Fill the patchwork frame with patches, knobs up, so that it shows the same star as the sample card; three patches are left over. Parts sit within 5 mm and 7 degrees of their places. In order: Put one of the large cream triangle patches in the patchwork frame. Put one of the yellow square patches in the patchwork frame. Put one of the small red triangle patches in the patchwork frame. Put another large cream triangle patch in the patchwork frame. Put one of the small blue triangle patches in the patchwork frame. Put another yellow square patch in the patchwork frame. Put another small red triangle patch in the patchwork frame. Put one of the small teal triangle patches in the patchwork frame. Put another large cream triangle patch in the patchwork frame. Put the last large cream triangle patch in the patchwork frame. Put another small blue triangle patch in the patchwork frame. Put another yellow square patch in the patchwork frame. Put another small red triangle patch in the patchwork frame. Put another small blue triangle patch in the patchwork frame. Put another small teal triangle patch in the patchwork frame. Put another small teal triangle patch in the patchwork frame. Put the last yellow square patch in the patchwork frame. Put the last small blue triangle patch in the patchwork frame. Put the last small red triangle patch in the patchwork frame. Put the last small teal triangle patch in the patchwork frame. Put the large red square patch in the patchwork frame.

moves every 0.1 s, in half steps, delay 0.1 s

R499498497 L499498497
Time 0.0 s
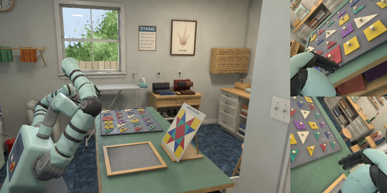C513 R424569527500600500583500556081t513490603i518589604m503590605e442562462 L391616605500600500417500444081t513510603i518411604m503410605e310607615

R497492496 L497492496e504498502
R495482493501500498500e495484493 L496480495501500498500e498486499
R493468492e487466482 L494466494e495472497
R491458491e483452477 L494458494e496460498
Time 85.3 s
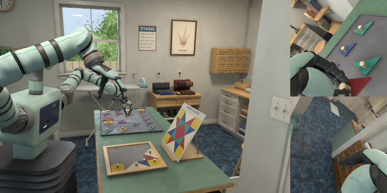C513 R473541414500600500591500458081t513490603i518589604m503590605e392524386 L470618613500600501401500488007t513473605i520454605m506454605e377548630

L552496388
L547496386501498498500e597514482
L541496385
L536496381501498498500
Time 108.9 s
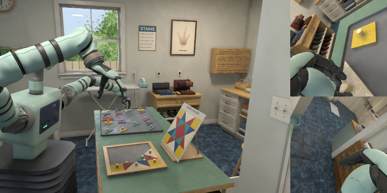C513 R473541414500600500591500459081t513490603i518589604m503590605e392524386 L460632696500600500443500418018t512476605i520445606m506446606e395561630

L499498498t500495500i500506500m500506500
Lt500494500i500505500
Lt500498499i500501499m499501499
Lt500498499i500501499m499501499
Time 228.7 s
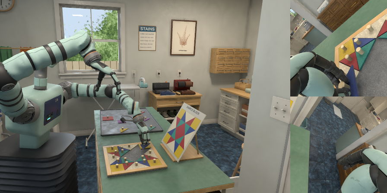C513 R464541444500600500591500459081t513490603i518589604m503590605e384524415 L499625507507600495438508578006t513471604i520452605m505452605e442572589

L498528501500502506500
L499528502500502506500
L499522504
L499510504
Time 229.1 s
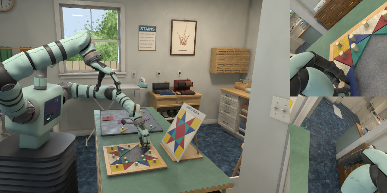C513 R464541444500600500591500459081t513490603i518589604m503590605e384524415 L499631507503600495439506579006t513471604i520452605m505452605e442575587

L501502504500500500500
L502500507
hold
L499498504
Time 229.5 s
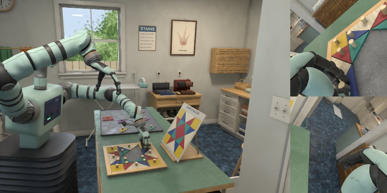C513 R464541444500600500591500459081t513490603i518589604m503590605e384524415 L500633508503600495439505579006t513471604i520452605m505452605e442577587

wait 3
L498498501
Lt500501500i500499500m500499500
L497496503t500502500i500498500m500498500
L497494503t500503500i500497500m500497500
L498494501t500503500i500497500m500497500
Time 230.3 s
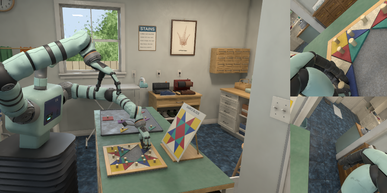C513 R464541444500600500591500459081t513490603i518589604m503590605e384524415 L500633508503600495439505579008t513472604i520451605m505451605e442577587

L498494501t500508500i500492500m500491500
L498490501t500510500i500489500m500489500
L497474503
L496458505m500494500
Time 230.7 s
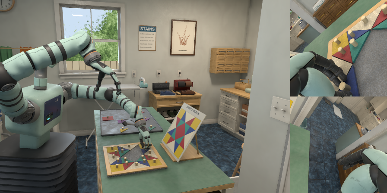C513 R464541444500600500591500459081t513490603i518589604m503590605e384524415 L501632508503600495439505579018t513476604i520446605m505446605e442577587

L495458517500494500500e500470513
L496466536500486500500e500464529
L494466569499472502500
L492466598499460502500
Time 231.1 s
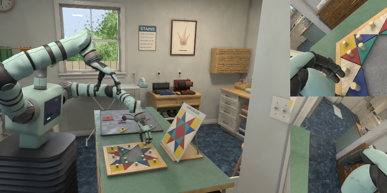C513 R464541444500600501591500459081t513490603i518589604m503590605e384524415 L500624512503600496435506576032t513483604i520438605m505438605e442570592

L491476614502454501500
L491490622501452502500
L491496624501450502500
L491498624501450502500
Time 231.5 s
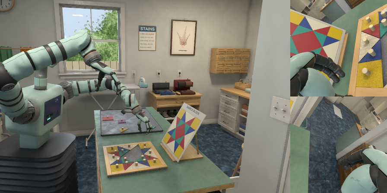C513 R464541444500600500591500459081t513490603i518589604m503590605e384524415 L499620536504600497413505550033t513483604i520438605m505438605e438560610

L491498624501450502500
L491498624501450502500e468482553
L493498623501448502500
L492498625501448502500
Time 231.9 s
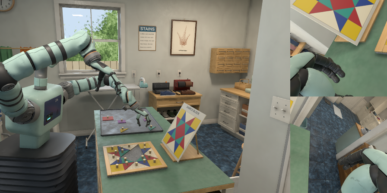C513 R464541444500600500591500459081t513490603i518589604m503590605e384524416 L497620563504600498401504514033t513483604i520438605m505438605e430556626

L491498624501450502500
L491498624501450502500
L492498625503448503500
L493498623503448503500e472490525
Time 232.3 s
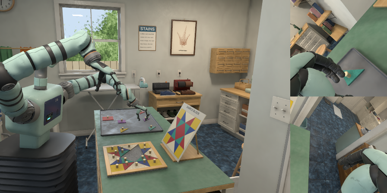C513 R464541445500600500591500459081t513490603i518589604m503590605e384524416 L496620590503600499403503475033t513483604i520438605m505438605e421554636

L493498623502450501500e475492522
L491498624502450501500
L491498624501448502500
L492498625499448502500
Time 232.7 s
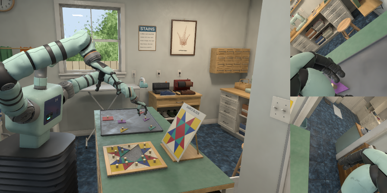C513 R464541445500600500591500459081t513490603i518589604m503590605e384524415 L495620617502600500420502441033t513483604i520438605m505438605e415553643

L493498623500450500500
L491498622502450501500
L491496622501448502500
L491496622499448502500e515508490
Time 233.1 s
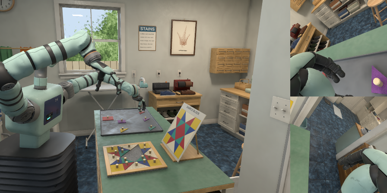C513 R464541445500600500591500459081t513490603i518589604m503590605e384524415 L493620645501600500448501414033t513483604i520438605m505438605e411554646

L492498621500450500500
L493498610502454501500
L492500583502466501500
L495500553502478499500
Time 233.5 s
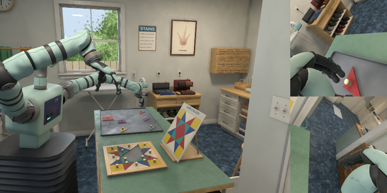C513 R464541445500600500591500459081t513490603i518589604m503590605e384524415 L492620671500600499484499401033t513483604i520438605m505438605e415557644

L497498524
hold
L496496499
hold
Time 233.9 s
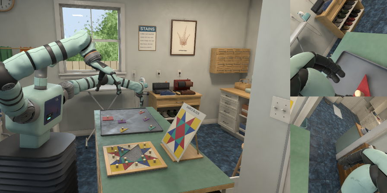C513 R464541445500600500591500459081t513490603i518589604m503590605e384524415 L492621678500600500493500400033t513483604i520438605m505438605e417560642

hold
hold
L499496498
L497496495
hold
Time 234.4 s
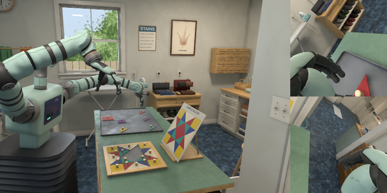C513 R464541445500600500591500459081t513490603i518589604m503590605e384524415 L492621678500600500493500400033t513483604i520438605m505438605e417560642

hold
hold
L496520499t500495500i500504500m500504500
L496542501
L498544501i500504500
